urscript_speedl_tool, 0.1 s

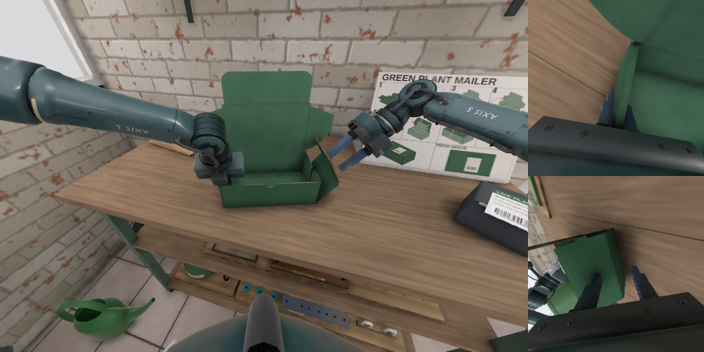R 199 261 401, -66 75 -4, 74 67 5, 52. L -108 328 389, -3 91 42, 100 1 6, 9. Base. Head 0 38. Camera 351, 0 62 79, 100 0 0

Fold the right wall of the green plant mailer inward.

speedl(in_tool([-0.003, -0.112, 0.140, 0.59, -0.02, 0.02]), a=5) # right
rq_move(121) # right
speedl(in_tool([0.000, 0.000, 0.000, 0.00, 0.00, 0.00]), a=5) # left
rq_move(237) # left
set_base([0.000, 0.000, 0.00])
set_head([0.00, 0.00])
